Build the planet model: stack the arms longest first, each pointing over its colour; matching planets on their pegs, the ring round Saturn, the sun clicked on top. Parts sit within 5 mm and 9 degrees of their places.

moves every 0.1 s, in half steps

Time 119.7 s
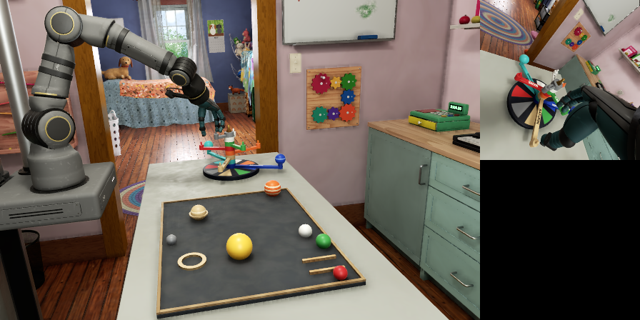C517 R476561530500600500563500578053t512506604i518572606m503572605e392482502

R504560325
R499562323500504502500
R495564324
R494564324
R490564324500502500500
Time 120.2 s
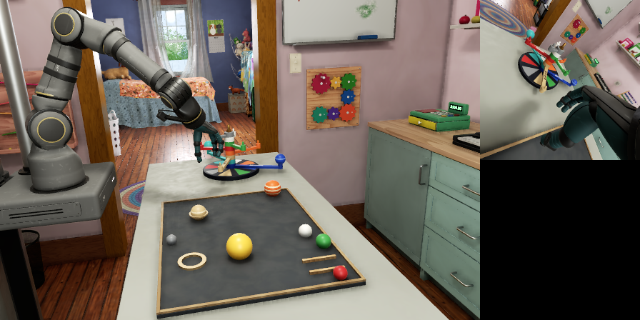C517 R475572498500600500564500577053t512506604i518572606m503572605e399483497

R486564325
R482566331500502500500
R481564347
R481560371
R486550407
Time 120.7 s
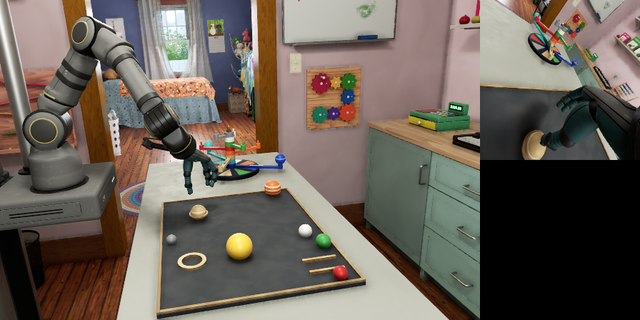C517 R471583469500600500565500576053t512506604i518572606m503572605e412490491

R491542441
R498528470
hold
hold
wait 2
R502510498
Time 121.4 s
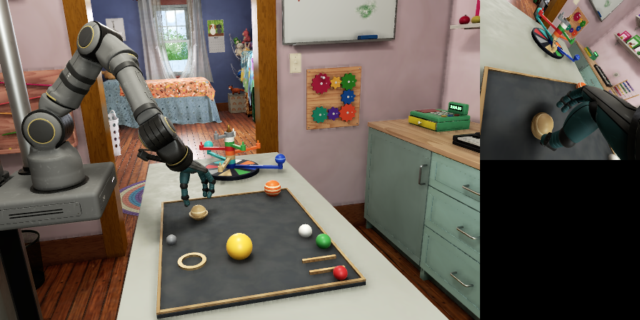C517 R470587464500600500565500576053t512506604i518572606m503572605e417493488

R502518498
R502532498500502500500
R502544498
R502544498
R502538498
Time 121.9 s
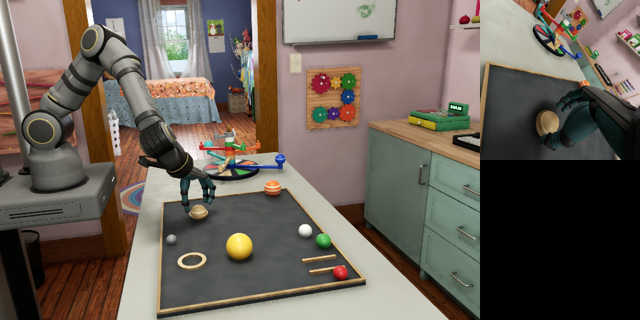C517 R470592464500600500565500576053t512506604i518572606m503572605e419495488

R504526498
hold
R504508498
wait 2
Rt500503500i500498500m500497500
Rt500509500i500493500m500492500
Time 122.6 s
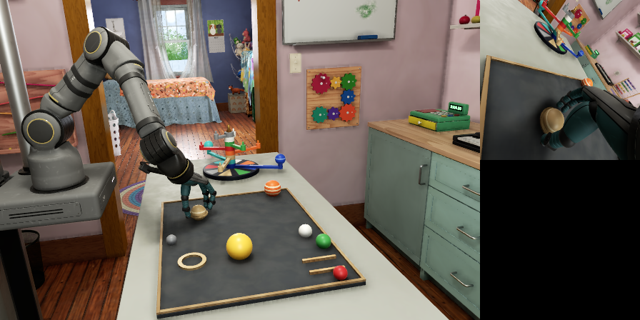C517 R470594464500600500566500575052t512507604i518572606m503571605e420497487

Rt500512500i500489500m500488500
Rt500512500i500489500m500488500
Rt500511500i500487500m500488500
Rt500500499i500498499m501499499
Rt501505499i500497499m501498499
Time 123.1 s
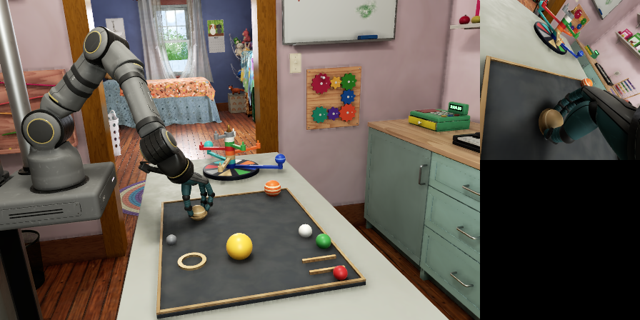C517 R470594464500600500566500575033t512514605i518560606m503561607e420497487

Rt501511498i500496498m501498498
R502502498t501507499i500496499m500499499
R502492500t501504499i500497499m500500499
R502480504t501505499i499496499
R506462526i499495499m500499500
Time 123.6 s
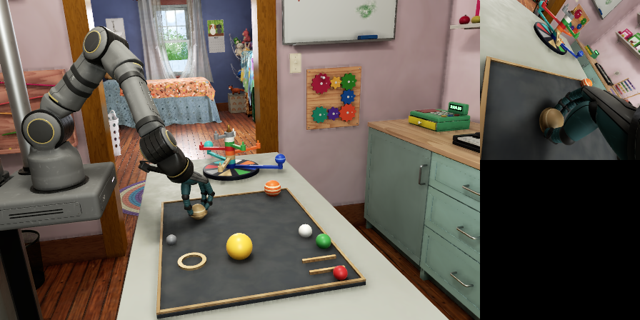C517 R470593464500600500566500575032t513516604i518562605m504560605e420496487

R512448551500498500500t501504499i500496499
R519440589500494500500t501503500i500496500m500500501
R524440620500490500500t500505500
R528446644500488502500t500504500
R529452656500486502500i500497499
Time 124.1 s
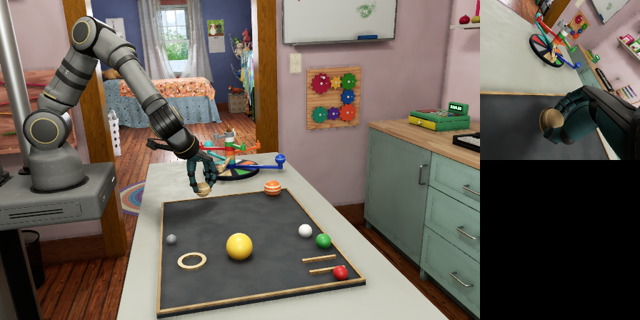C517 R473583480500600500563500578033t513516605i518562606m504560606e411489494

R529458662500486502500m500500499
R530462666500484500500
R530466664502486500500
R529470660502486500500
R526480642
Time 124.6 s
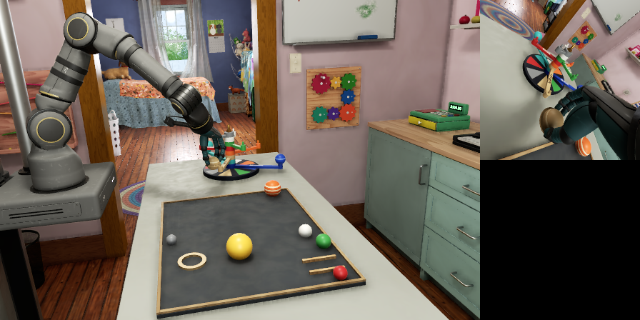C517 R478575510499600499555501583033t513516605i518562605m504560605e404486501

R522490619
R517504581
R510514547
R508516521
hold
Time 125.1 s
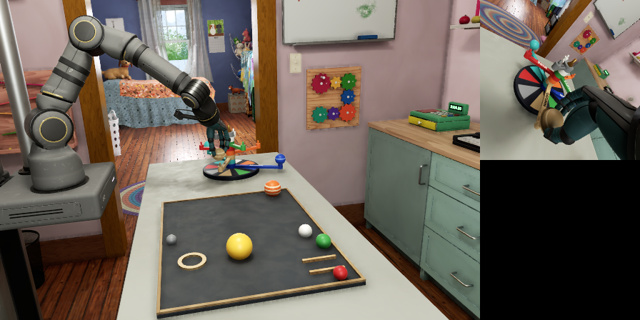C517 R481575526499600500553501585033t512516605i518562605m504560605e405488506

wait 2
R502504498
hold
R502504498
R504508500498500498500
R504512500
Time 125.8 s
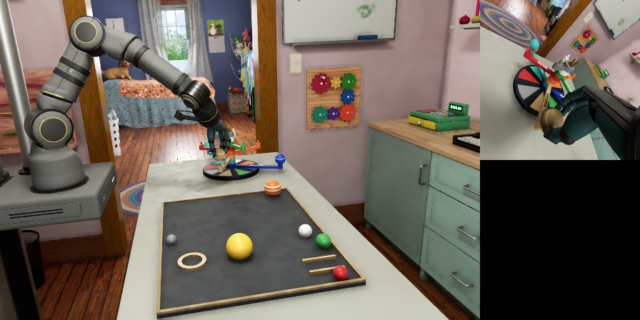C517 R481575527500600500553500585033t512516605i518562605m504560605e405488506

R504514500
R504514498
R504514498
R504514498
R504516498
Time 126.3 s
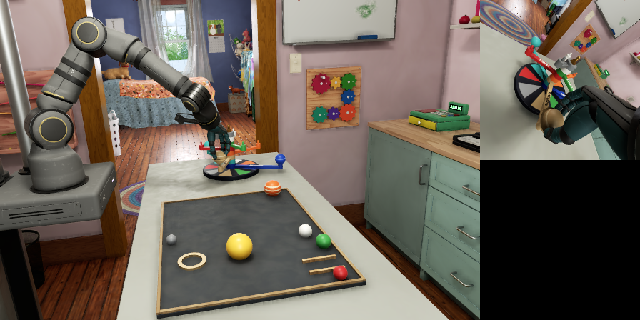C517 R481577527500600499553501585033t513516605i518562605m504560605e406489507

R504516498
R502516498
R502516498
R502514498
hold
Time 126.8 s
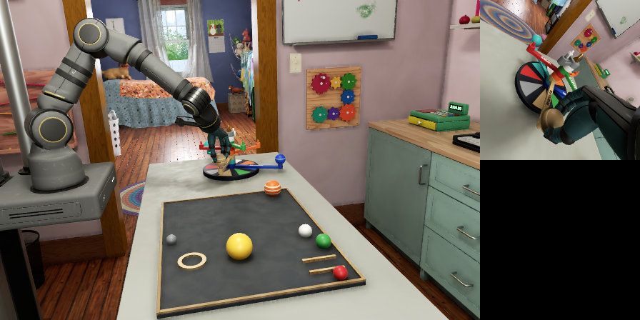C517 R481579527500600499553501585033t512516605i518562605m504560605e407489507

hold
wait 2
R502510496504500500500
R501514494510500499500
R501518492514500497500
R501520492514500497500t501504499i499496500
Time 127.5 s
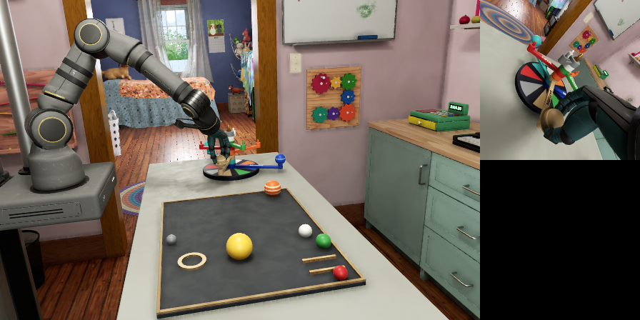C517 R481581526501600502553498585033t512516605i518562605m504560604e408490506

R503522494t501505499m500499500
R504524498506500500500t501506499i499494499
R504526498t501507499i500493499m500498500
R502524500
R502520500t501508499i500493499
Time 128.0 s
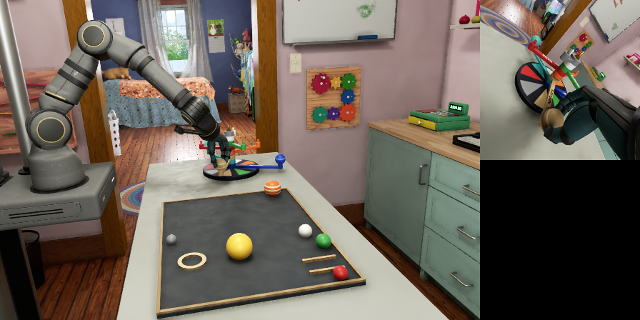C517 R481584526502600507553493584032t513516604i518562605m504560605e410491506

R502514498
R502508498
R502504498
R502496500492500503500
R502488502486500503500
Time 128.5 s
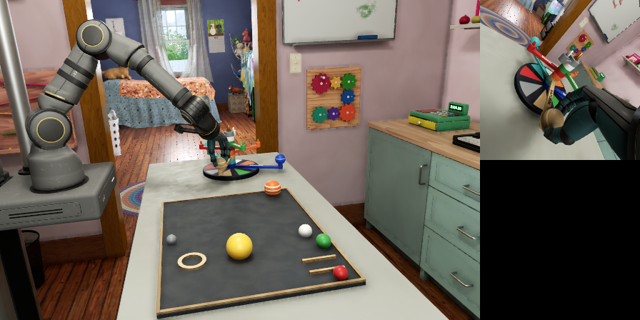C517 R481582526502600507553493584032t513516604i518562605m503560604e409490505

R502488502486500503500
R504490502i500493499
Rt500505499i500494499m500499500
hold
hold
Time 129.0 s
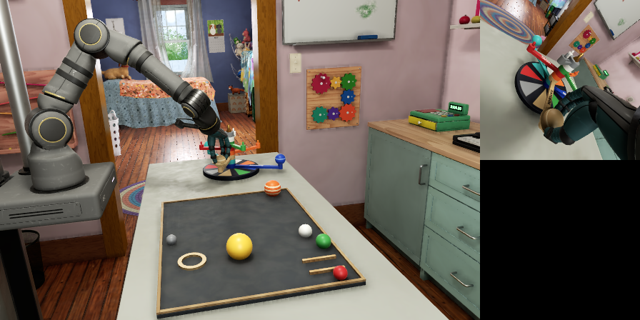C517 R481580526501600501553499585032t513516604i518562605m503560605e407490506

hold
R502502498t500504500i500496500
Rt500501500i500499500m500499500
R502500498t500499500i500501500m500501500
Rt500499500i500501500m500502500
Rt500498500i500502500m500503500
R504500498t500497500i500502500m500503500
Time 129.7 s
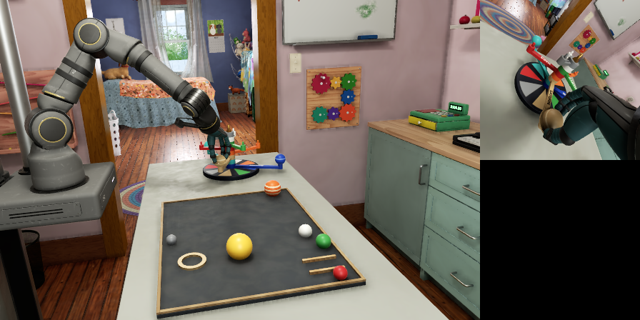C517 R481580526501600501553499585036t513514604i518564606m503562605e407489506

R504492498t500494500i500506500m500507500
R506482496t500490500i500510500m500512500
R519472486t500491500i500510500m500511500
R536470473502502500500
R566478450504506498500
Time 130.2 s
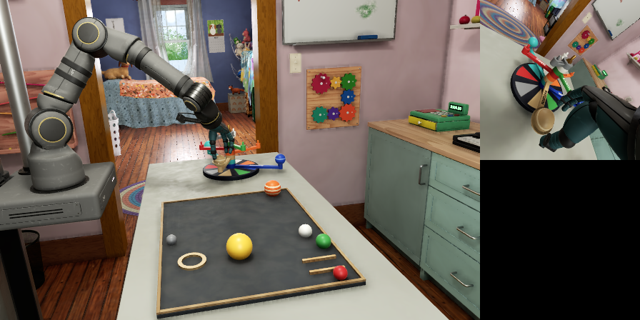C517 R483576525501600501553499585058t513504604i518575606m503575605e407489506

R591494430508510495500
R613510414509514493500
R625524405511516491500
R628534401511518491500i499500500
R626540401511518491500
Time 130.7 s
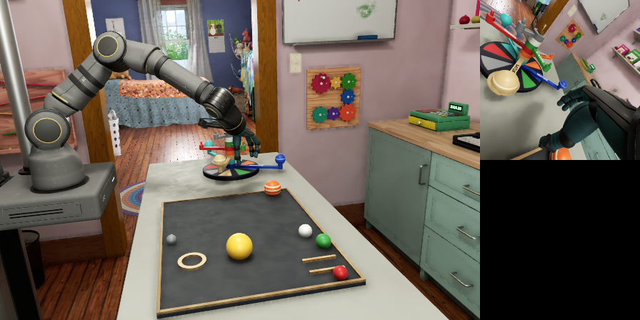C517 R502577511505600506560492580060t513503604i518576606m503575605e420499502

R613546412509514491500
R596546426507510493500
R568544448
R544538468
R523528484
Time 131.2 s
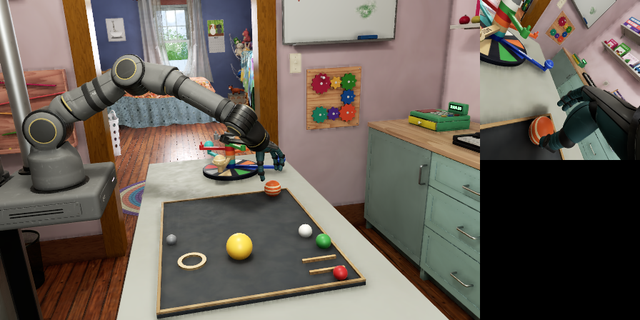C517 R519585498509599510564487575060t513503604i517576606m503575605e432514494

hold
hold
R504506498
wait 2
R504512498
R504520498
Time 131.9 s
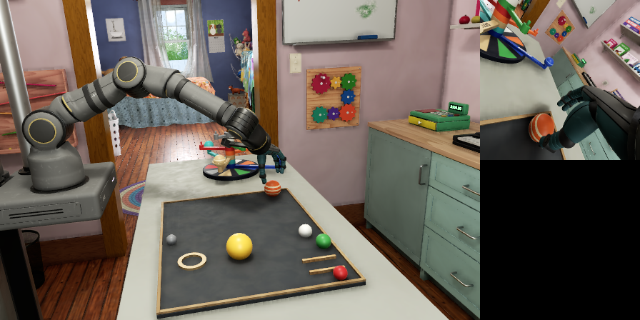C517 R520586497509599510565486575060t513503604i517576606m503575605e433515494

R504536498
R502548498
R502550498
R502542498
R504528498
